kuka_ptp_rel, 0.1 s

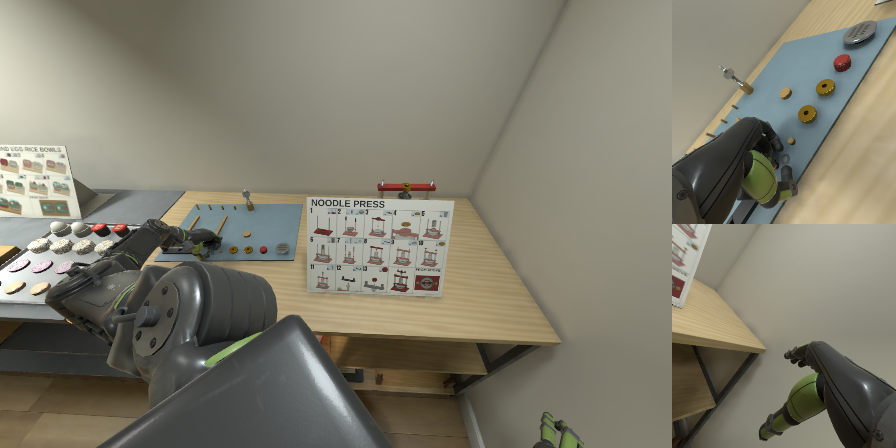R joints 27 47 -90 129 -47 -86 96, 366 -134 72, 58 0 -81, 81 -1 58, 96, tips 15 -12 123, 21 106 124, 4 106 125, -13 107 122, -28 104 102. L joints 125 131 -126 50 112 -48 -65, 50 770 4, 0 0 -100, -89 -45 0, 13, tips 18 -28 106, 17 -67 107, 6 -44 74, -10 -40 66, -21 -39 59. Torso joints 450. Base. Head 51 43. Camera 71 67 645, 46 57 -68, 78 -63 0

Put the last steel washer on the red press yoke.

L: GRIP(5.8)
L: SET_thumb({thumb_x 0.0, thumb_y -2.5, thumb_z 0.0})
L: SET_index({index_x 0.1, index_y 2.7, index_z -0.3})
